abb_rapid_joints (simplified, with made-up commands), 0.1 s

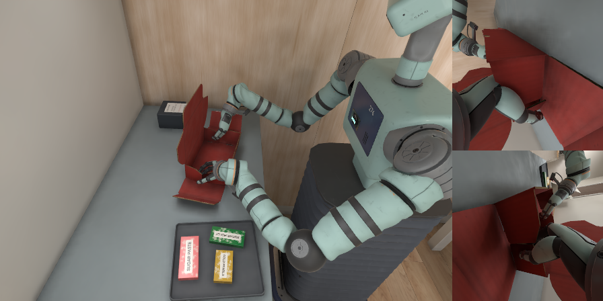R joints 24 13 11 97 81 -105 -59, 520 -231 33, 53 -3 -85, 6 100 0, 0, tips 12 35 104, 16 45 105, 3 44 105. L joints 48 28 -54 90 44 -44 -35, 552 -8 29, 78 -1 -63, 8 99 8, 35, tips 13 -12 105, 18 -59 106, 3 -60 105. Torso joints 290. Base. Camera 440 638 720, 3 -75 -66, -100 -6 2
T_ROB_R: MoveAbsJ [23.7,13.4,11.1,97.4,80.9,-104.7,-58.9], v10, fine, tool0;
T_ROB_R: g_MoveTo 0.0;
T_ROB_R: Set_thumb [12.3,34.7,104.2];
T_ROB_R: Set_index [15.9,44.8,105.1];
T_ROB_R: Set_middle [3.3,43.6,105.0];
T_ROB_L: MoveAbsJ [47.6,27.7,-54.3,90.3,44.3,-44.1,-34.8], v10, fine, tool0;
T_ROB_L: g_MoveTo 35.4;
T_ROB_L: Set_thumb [12.8,-11.8,104.9];
T_ROB_L: Set_index [17.7,-59.3,105.5];
T_ROB_L: Set_middle [3.1,-60.4,105.3];
Set_torso [290.1];
Set_base [0.0,0.0,0.0];

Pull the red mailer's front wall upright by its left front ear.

T_ROB_R: MoveAbsJ [23.9,13.3,11.2,96.1,80.6,-104.3,-59.8], v60, fine, tool0;
T_ROB_R: Set_thumb [17.7,57.6,93.2];
T_ROB_R: Set_index [16.6,26.8,96.1];
T_ROB_R: Set_middle [3.7,38.4,102.8];
T_ROB_L: MoveAbsJ [49.3,26.4,-55.4,85.6,45.0,-40.5,-37.5], v200, fine, tool0;
T_ROB_L: g_MoveTo 30.0;
T_ROB_L: Set_thumb [12.8,-19.4,103.8];
T_ROB_L: Set_index [17.7,-56.9,104.5];
T_ROB_L: Set_middle [3.1,-59.6,105.3];
